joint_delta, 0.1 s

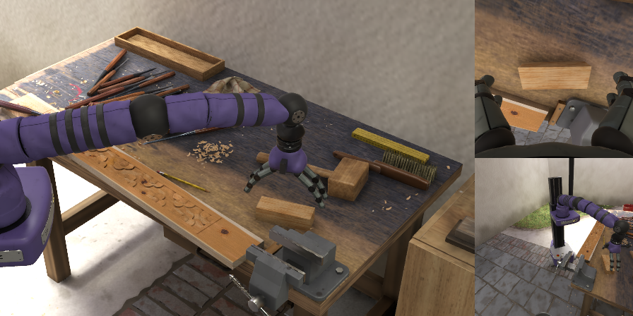R joints 5 75 41 36 140 -77 -138, 744 77 75, 0 0 -100, 91 -40 0, 126, tips 18 -95 133, 18 94 134, -18 94 134, -18 -94 133. Torso joints 513. Camera 483 -1342 1204, 8 81 -58, 100 -9 1

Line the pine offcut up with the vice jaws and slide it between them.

R502499500505500502502500i500500500m500500500r500500500
